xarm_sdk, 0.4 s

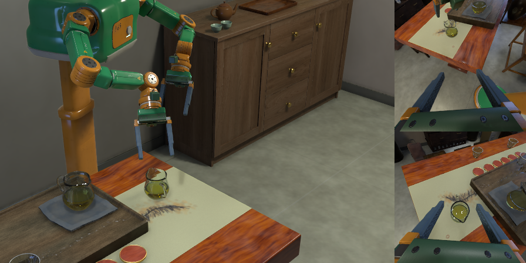R 423 -326 139, 41 -58 -70, -82 -58 -1, 80. L 337 -41 139, 13 -68 -72, -98 -17 -1, 80. Camera 1129 -1631 1002, -36 81 -47, 91 41 1
right.set_servo_cartesian([422.8, -325.7, 138.8, -179.5, -45.3, -55.3])
right.set_gripper_position(850)
left.set_servo_cartesian([336.7, -41.4, 139.1, -178.9, -43.8, -80.8])
left.set_gripper_position(849)

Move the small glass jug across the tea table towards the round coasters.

right.set_servo_cartesian([416.8, -317.7, 186.8, -179.9, -45.4, -55.2])
left.set_servo_cartesian([336.9, -41.5, 139.2, -178.8, -43.8, -80.8])
